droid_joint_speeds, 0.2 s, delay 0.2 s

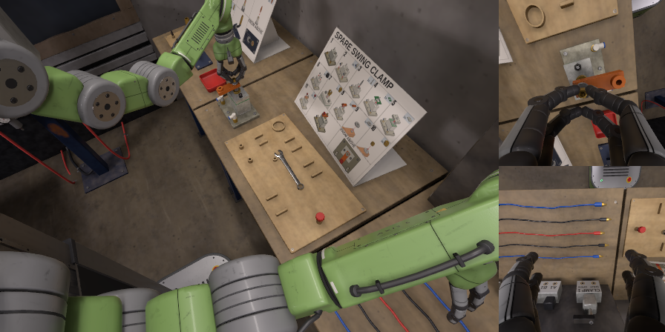R joints 14 10 71 34 116 153 11, 561 -320 270, 0 0 -100, 0 100 0, 126, tips 18 -74 147, 18 74 147, -18 74 147, -18 -74 147. L joints 32 34 15 54 133 130 84, 552 486 146, 0 0 -100, -95 30 0, 6, tips 19 12 146, 18 -10 145, -18 -6 144, -18 6 144. Torso joints 808. Base. Camera 300 -316 817, 15 53 -83, 88 -46 -14

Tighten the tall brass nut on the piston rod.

[0.00, 0.00, -0.01, 0.00, 0.00, 0.00, 0.00, 0.00, 0.000, 0.000, 0.000, 0.000, 0.000, 0.000, 0.000, 0.000, 0.000, 0.000, 0.000, 0.000, -0.07, -0.11, 0.23, -0.15, 0.06, -0.07, -2.09, 1.00, 0.001, 0.005, 0.003, 0.000, -0.010, 0.003, 0.000, -0.014, 0.007, 0.000, 0.009, 0.007, 0.000, 0.000, 0.000, 0.00]
